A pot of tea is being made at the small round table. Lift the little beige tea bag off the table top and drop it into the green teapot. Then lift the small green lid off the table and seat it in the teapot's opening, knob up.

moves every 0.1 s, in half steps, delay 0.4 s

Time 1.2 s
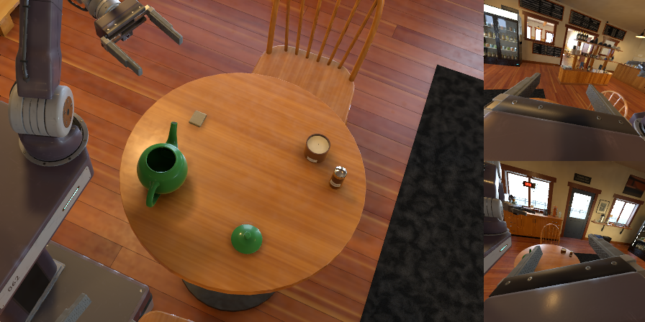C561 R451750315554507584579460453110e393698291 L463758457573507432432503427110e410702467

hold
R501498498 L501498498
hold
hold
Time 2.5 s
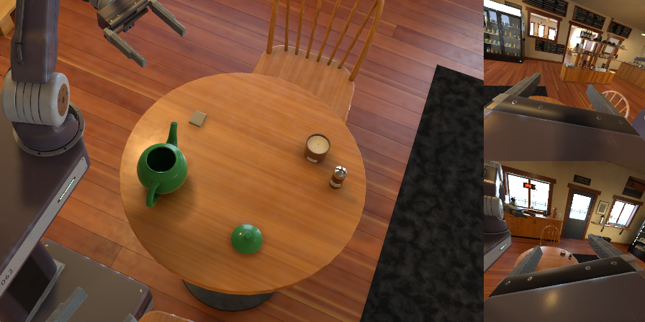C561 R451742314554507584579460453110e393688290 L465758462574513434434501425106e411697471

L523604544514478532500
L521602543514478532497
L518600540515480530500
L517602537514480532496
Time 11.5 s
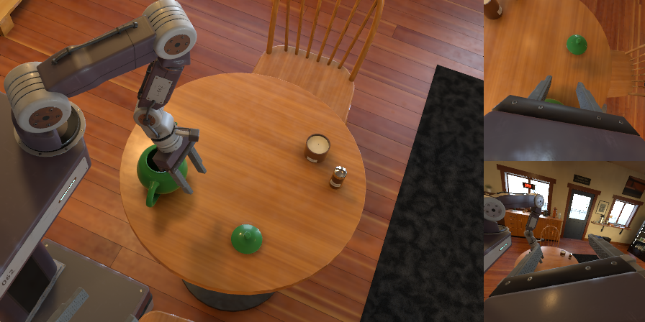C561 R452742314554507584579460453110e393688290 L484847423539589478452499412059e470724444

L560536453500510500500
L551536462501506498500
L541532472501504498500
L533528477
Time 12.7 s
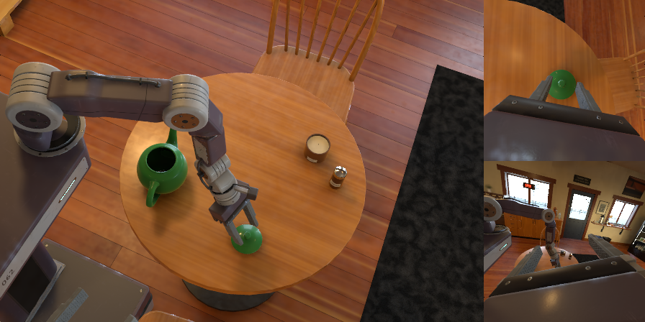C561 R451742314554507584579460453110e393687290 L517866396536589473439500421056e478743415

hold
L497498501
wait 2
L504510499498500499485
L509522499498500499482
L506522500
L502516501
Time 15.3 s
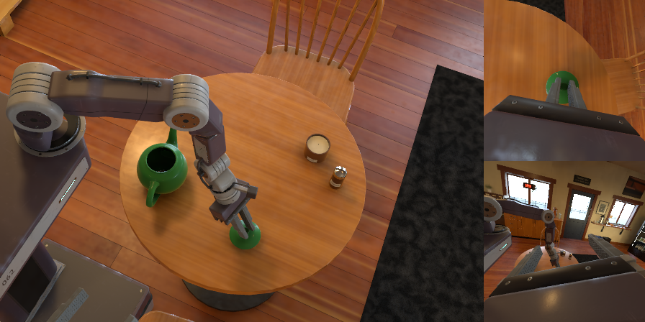C561 R452742314554507584579460453110e393687290 L516865398537589472439500421018e478744417

L427442554499494502500
L426446555500492500500
L424450557500492500500
L421456560499490502500
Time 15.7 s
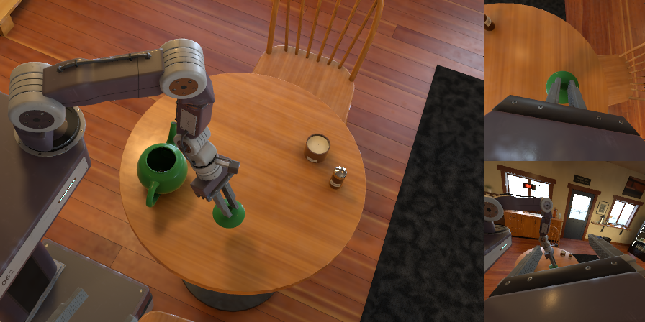C561 R451742314554507584579460453110e393688290 L504850408537589473440500420018e476727425

L418464561499490502500
L418472561500490500500
L421482560502492501500
L427494554501492503500
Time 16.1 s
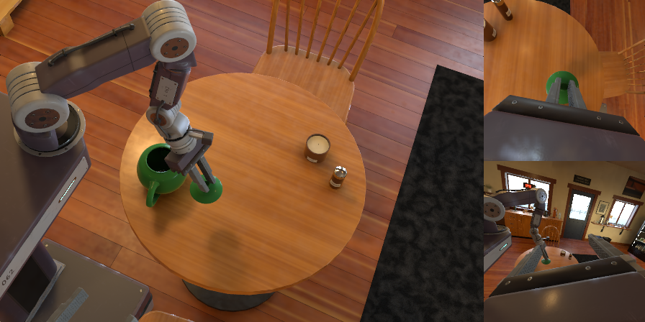C561 R451742314554507584579460453110e393688290 L486837422538589475445500416018e467714442

L438504547499494502500
L449512538500496500500
L458518530
L470518521502498501500
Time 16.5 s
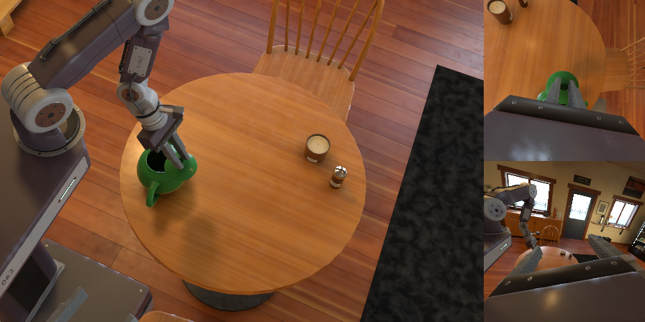C561 R451742314554507584579460453110e393688290 L472833433540589478450500413018e457711456

L478516514
L489510507
L495504503
hold
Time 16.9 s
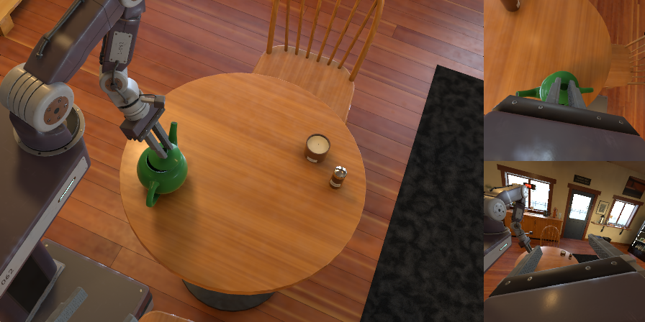C561 R451742315554507584579460453110e393688290 L462836441541589478453500412018e445714469

hold
hold
hold
hold
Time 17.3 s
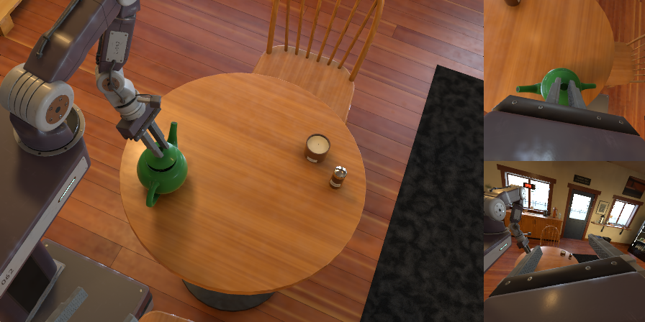C561 R451742315554507584579460453110e393688290 L460838442540589479453500412018e442717472

L501500498
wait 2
L498498499
hold
L498500499
L498508499497500501500
L496514499
L496516499
L500516500500498500500
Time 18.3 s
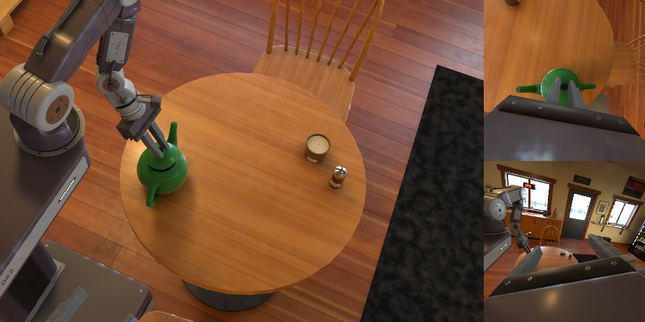C561 R451742315554507584579460453110e393688290 L460839442540589479453501412018e442717472

L500512500
L498508499
hold
hold
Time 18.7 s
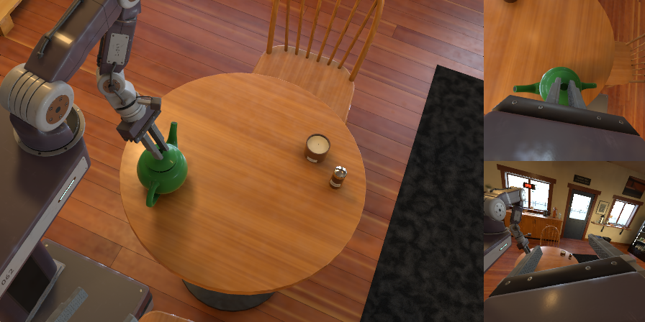C561 R451742315554507584579460453110e393688290 L459841442540589478453499412018e442720474

hold
L500500500500500500525
hold
hold
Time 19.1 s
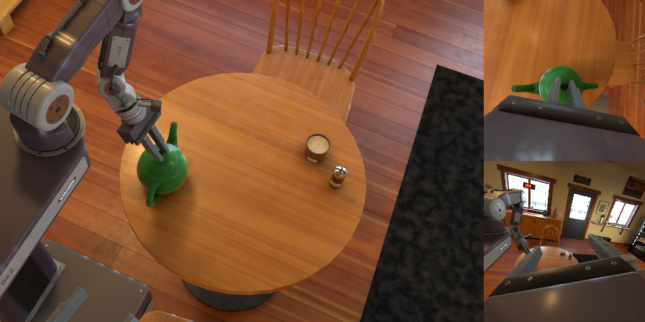C561 R451742315554507584579460453110e393688290 L459844442540589478454499411018e443723474

hold
hold
hold
L493488502500500500504
L487472508
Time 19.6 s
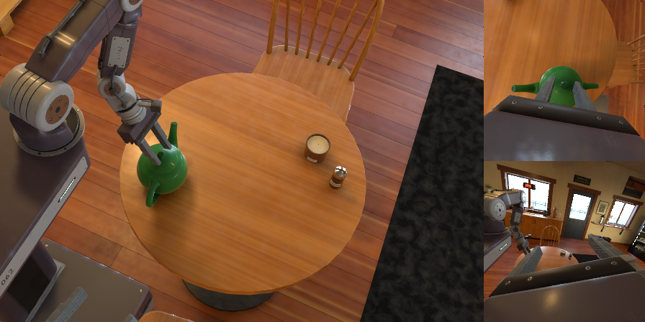C561 R451742315554507584579460453110e393688290 L459844442540589478454499411043e443723474

L477456520500500500511
L464444537
L454438548501500498510
L450440555
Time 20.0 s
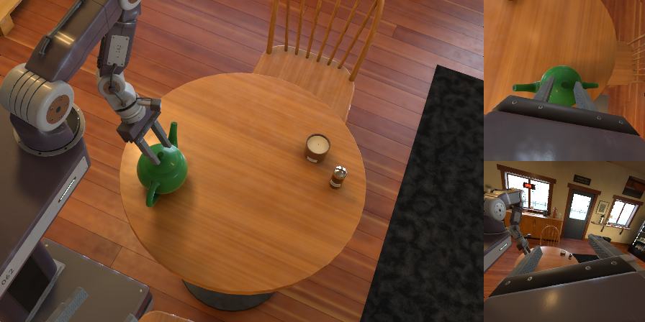C561 R451742315554507584579460453110e393688290 L459842442540589478454499411047e442722474

L452448554
L459460547
L468470538
L478480527
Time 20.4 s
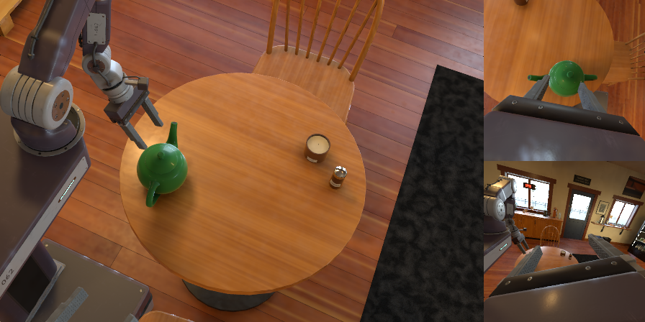C561 R451742315554507584579460453110e393688290 L450829452541589479454500411068e424705475

L489488515
L496494507499500502500
hold
L501500498
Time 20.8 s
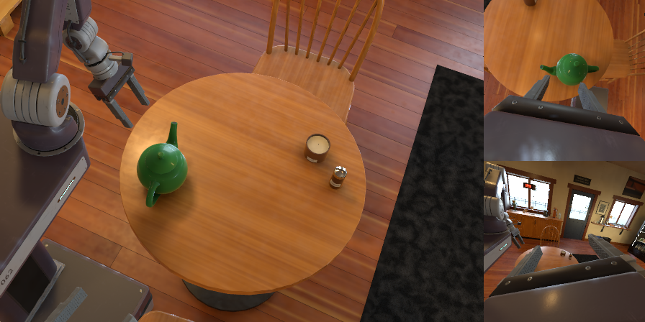C561 R451742315554507584579460453110e393688290 L443822461541589479454500411068e415699472

hold
hold
hold
hold
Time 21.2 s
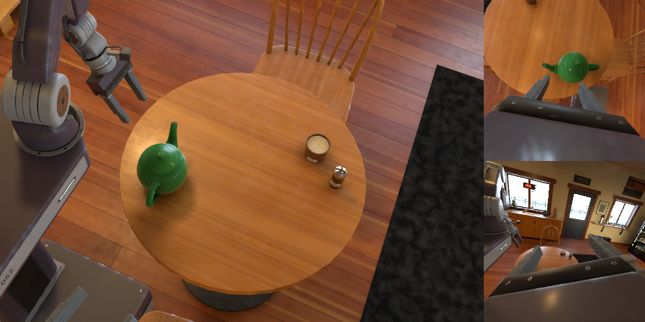C561 R451742315554507584579460453110e393688290 L442821462540589479454499411068e414697471

hold
hold
hold
hold
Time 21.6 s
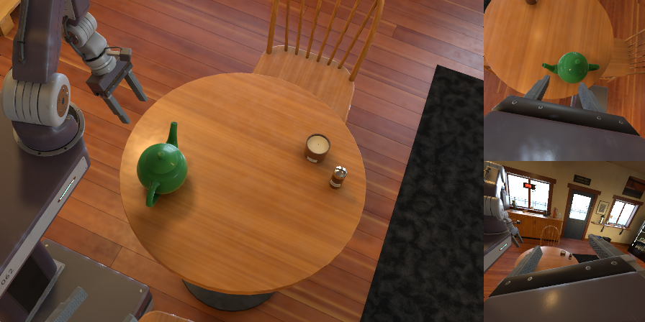C561 R451742315554507584579460453110e393688290 L442821462540589478454499411068e414697471

hold
hold
hold
hold
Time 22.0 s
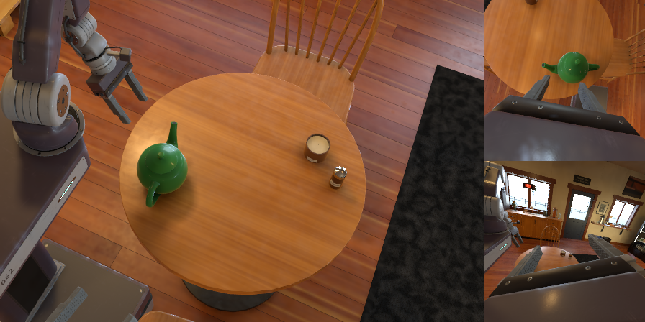C561 R451742315554507584579460453110e393688290 L442821462540589478454499411068e414697471

done
